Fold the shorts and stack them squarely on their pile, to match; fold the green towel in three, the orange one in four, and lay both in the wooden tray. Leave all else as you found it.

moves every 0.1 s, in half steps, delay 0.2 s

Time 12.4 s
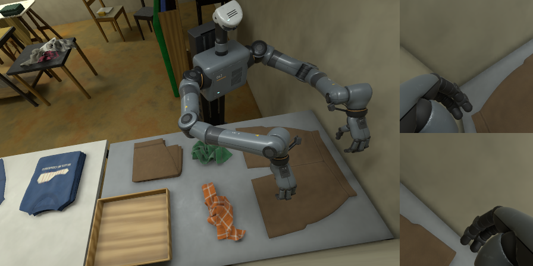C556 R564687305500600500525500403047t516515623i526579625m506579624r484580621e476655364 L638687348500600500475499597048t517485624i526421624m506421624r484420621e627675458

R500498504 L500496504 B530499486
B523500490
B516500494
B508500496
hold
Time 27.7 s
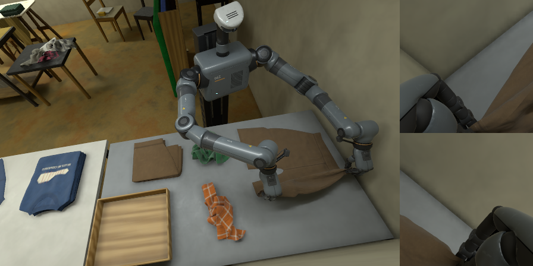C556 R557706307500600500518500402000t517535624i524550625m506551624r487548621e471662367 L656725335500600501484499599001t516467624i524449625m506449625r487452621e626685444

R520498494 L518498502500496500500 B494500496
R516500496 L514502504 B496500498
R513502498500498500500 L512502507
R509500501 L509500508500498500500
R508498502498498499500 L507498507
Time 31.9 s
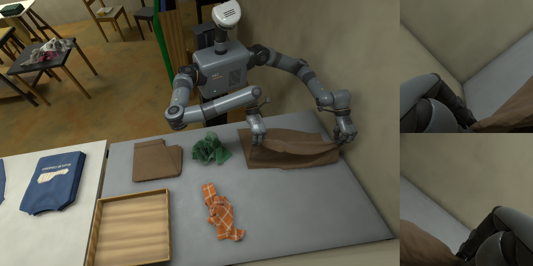C556 R552694365505596473517473405000t517535624i524550625m506551624r487548621e460652372 L653716371505596473483528595001t516467624i524449625m506448626r487452621e632693493

R497514517e509494501 L498506508497500501500
R499508509498500499500e509494501 L498504503
hold
L500500500
hold
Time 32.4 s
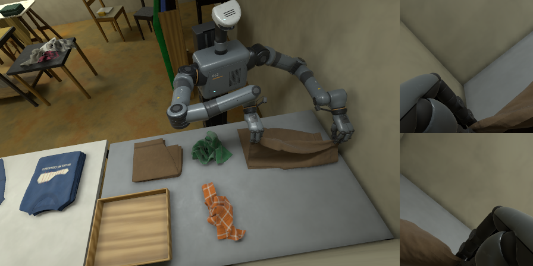C556 R552698370506595470517469406000t517535624i524550625m506551624r487548621e463650372 L653718374505595470483530594001t516467624i524449625m506448626r487452621e631694498

R497498501
hold
L500498500498500499500
hold
hold
hold
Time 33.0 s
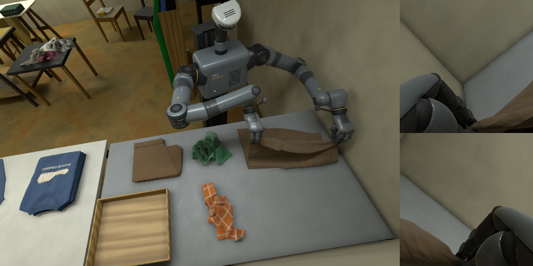C556 R551698370506595470517469406000t517535624i524550625m506551624r487548621e463650372 L653718373505595470483531594001t516467624i524449625m506448626r487452621e631694498

R500500500
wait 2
R501500498 L501500498 B499500499
R503500495 L504500498 B497500498
R504498493 L505498496 B495500496
R505498491 L506498494 B494500495
R506498490 L507498493500498500500 B493500494
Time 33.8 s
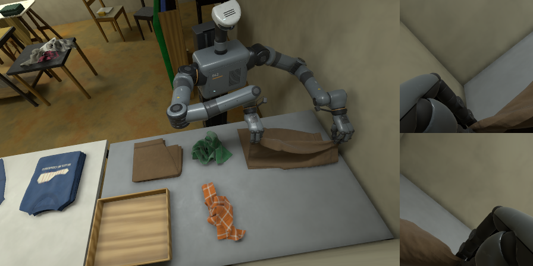C556 R551698370506595470517469406000t517535624i524550625m506551624r487548621e463650373 L653718373505595469484531594001t516467624i524449625m506448626r487452621e631694498

R511500486500498500500 L511498490 B492500494
R514500485 L515498491500498500500 B491500493
R515498483500498500500 L516500493500498500500 B490500492
R518498483500496500500 L517500492500498500500 B488500492
R519498481 L518498490500496500500 B487500491
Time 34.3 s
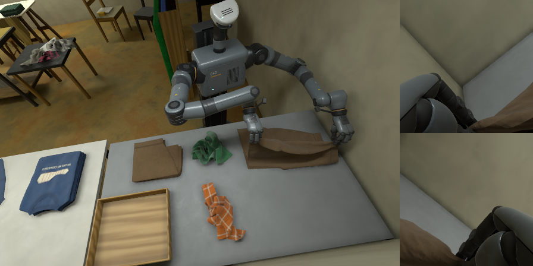C556 R550698369505595470515470406000t517535624i524550625m506551624r487548621e460650377 L652718371505595470484531594001t516467624i524449625m506448626r487452621e630694496

R520500479498496499500 L521498492 B486500490
R522500479 L522498490498496499500 B486500489
R524500477500496500500 L524498491 B485500490
R526498476500496500500 L527498491500496500500 B484500489
R526498476500496500500 L529500492500496500500 B484500489
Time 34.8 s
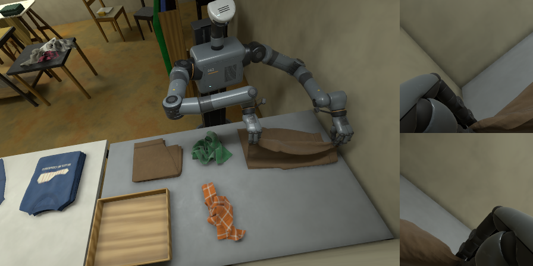C556 R549698369505595470515469406000t517535624i524550625m506551624r487548621e456650386 L651718370505595469485531594001t516467624i524449625m506448626r487452621e628694495

R526498476498496499500 L526500492500496500500 B484500488
R526500476498496499500 L525498490500496500500 B483500488
R526500476500496500500 L527498491500494500500 B483500488
R529498476500496500500 L529498492498494499500 B484500488
R529498476498494499500 L529498492498496499500 B484500489
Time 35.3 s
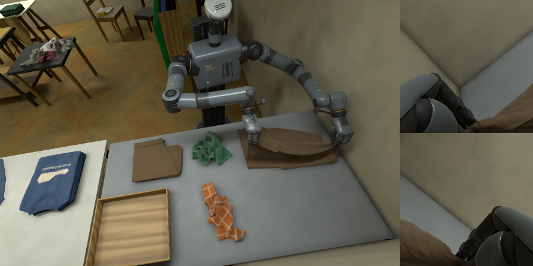C556 R549698368504595470515469406000t517535624i524550625m506551624r487548621e454651396 L650718370504595470485531594001t516467624i524449625m506448626r487452621e626693494

R529500476 L529500492500496500500 B484500489
R528500477500496500500 L529500494500496500500 B484500489
R525498478500496500500 L527498493500496500500 B485500489
R524498480499494497500 L525498494500494500500 B485500490
R526500481 L525498494 B486500490
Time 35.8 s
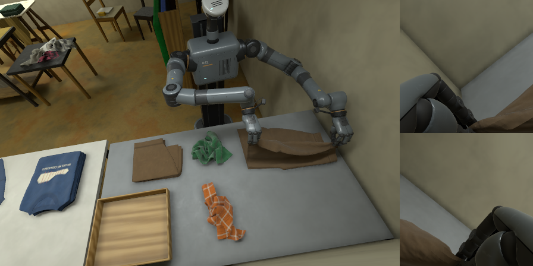C556 R549698368504595470515470406000t517535624i524550625m506551624r487548621e453652407 L650718370504595470485531594001t516467624i524449625m506448626r487452621e623692493

R525500482500496500500 L525498497498496499500 B487500491
R524498484500496500500 L524498498498496499500 B488500492
R521498485500496500500 L522500499500496500500 B489500493
R519498488 L519500500500496500500 B491500493
R516500489498498499500 L519500500 B492500494
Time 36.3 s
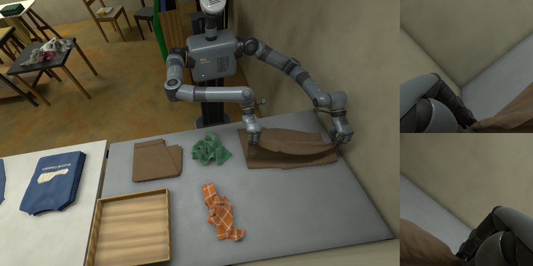C556 R549698368505595470515470406000t517535624i524550625m506551624r487548621e453652416 L650718370505595469485531594001t516467624i524449625m506448626r487452621e620691493

R515500491498496499500 L517498499501498498500 B493500495
R515500495e512508500 L515498502 B494500496
R512498496500498500500e509510501 L511498505500498500500 B495500497
R508500498 L510500504
R507500500 L509500505500498500500 B499500499
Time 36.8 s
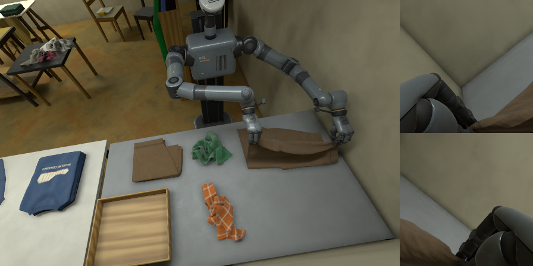C556 R550698369505595469516469406000t517535624i524550625m506551624r487548621e454653421 L651718371505595470485531594001t516467624i524449625m506448626r487452621e619690493

R507500500500498500500 L507500504500498500500
R504500500 L504500505
hold
R501498503 L501498503
hold
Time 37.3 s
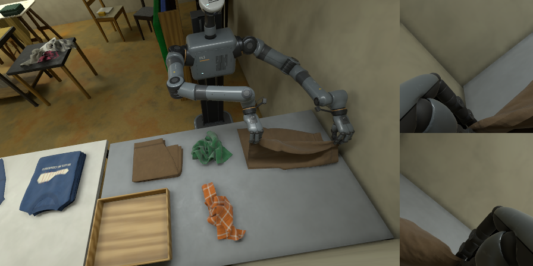C556 R551698369505595470516469406000t517535624i524550625m506551624r487548621e455654422 L652718372505595470484531594001t516467624i524449625m506448626r487452621e619690494

L502500501
hold
hold
hold
hold
R499504506 L498502503
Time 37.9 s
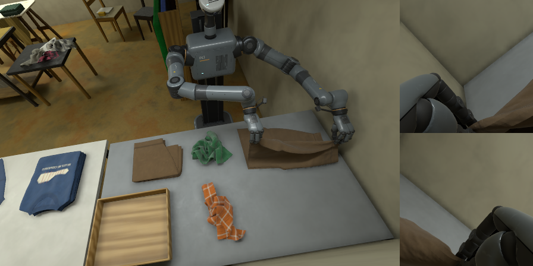C556 R551698369505595470516469406000t517535624i524550625m506551624r487548621e456654422 L653718372505595470484531594001t516467624i524449625m506448626r487452621e619690494

R498508511498500499500 L499504506498500499500
R497512517 L499506509
R496516521497502501500 L498508511497500501500
R495522527496502500500 L498510515496500500500
R496524533496502500500 L498514518496500500500
R496526533496502500500 L498514518496500500500
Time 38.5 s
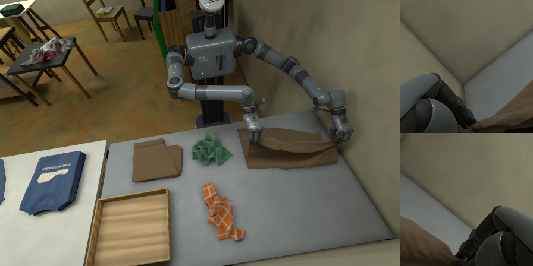C556 R551701372505595469516468407000t517535624i524550625m506551624r487548621e455655422 L652719374506595468484532593001t516467624i524449625m506448626r487452621e619691497

R495528535496502500500 L497514517496500500500
R495528535496502500500 L496516518497500498500
R496528533496502500500 L497514517497500498500
R496526533496502500500 L497514517496500500500
R496528533496502500500e507502500 L498516518494500499500
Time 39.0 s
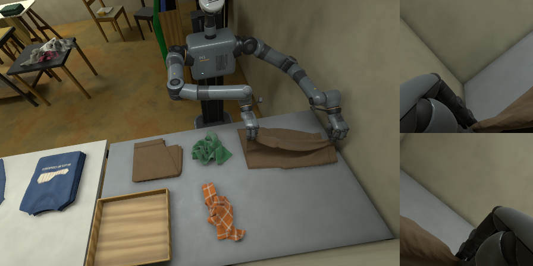C556 R550708381506593464514464408000t517535624i524550625m506551624r487548621e454657422 L652723379506593465484536592001t516467624i524449625m506448626r487452621e619694503

R495528532496502500500e514488499 L498516518496500500500
R496526533e518480502 L498516518496500500500
R495528535497502501500e521478504 L497516517496500500500
R495528532496502500500e526480504 L498516515496500500500
R495528532496502500500e523486505 L498516515496500500500
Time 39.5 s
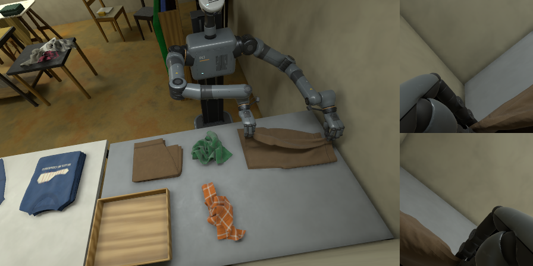C556 R549715389506592461512460409000t517535624i524550625m506551624r487548621e457656422 L651727383507592461484540590001t516466624i524449625m506448626r487452621e619697510

R495528532496502500500e523494505 L497516517494500499500
R495528532495502501500e525496506 L497516517494500499500
R496528533493502500500e533492508 L498516518496500500500t506460481
R495530532494502499500e536488510 L500516516496500500500
R496530533496502500500e541486513 L498518515494500499500
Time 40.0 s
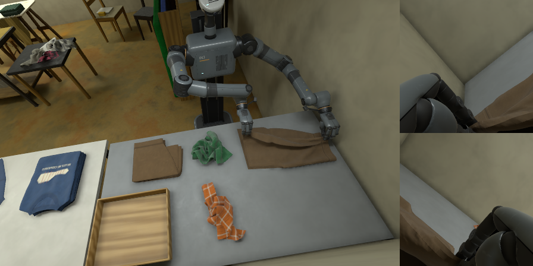C556 R547724398505590456511456411000t517535624i524550625m506551624r487548621e464653424 L651732388508590456484544588001t516466624i524449625m506448626r487452621e617700515

R495528532495502501500e543492514 L498516515494500499500
R496528530495502501500e540494515 L498516518494500499500
R496530530496502500500e532504513 L498518518494500499500
R496530530494502499500 L498516515
R495526527 L497514512497500498500
